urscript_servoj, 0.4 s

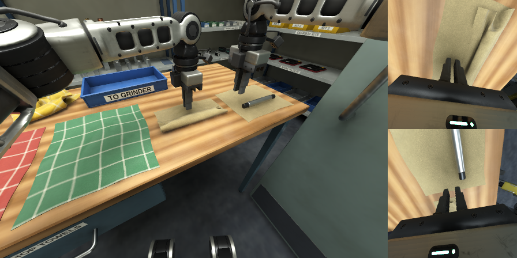R joints 118 27 -113 69 -64 90 -77, 536 -182 917, 0 0 -100, -91 -41 0, 15. L joints 104 6 -95 64 104 -93 -7, 509 -1 875, 0 0 -100, -91 -42 0, 9. Torso joints 241. Base. Head -3 43. Camera 123 -4 1120, 73 -4 -68, -5 -100 0
servoj([2.0539, 0.4736, -1.9699, 1.2098, -1.1185, 1.5759, -1.3428]) # right
rq_move(220) # right
servoj([1.8117, 0.0980, -1.6548, 1.1145, 1.8096, -1.6272, -0.1278]) # left
rq_move(234) # left
set_torso([0.241])
set_base([0.000, 0.000, 0.0000])
set_head([-0.0496, 0.7509])

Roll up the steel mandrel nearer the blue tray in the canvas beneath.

servoj([1.8156, 0.0971, -1.6515, 1.1132, 1.8101, -1.6315, -0.1407]) # left
rq_move(233) # left
set_head([-0.0470, 0.7508])
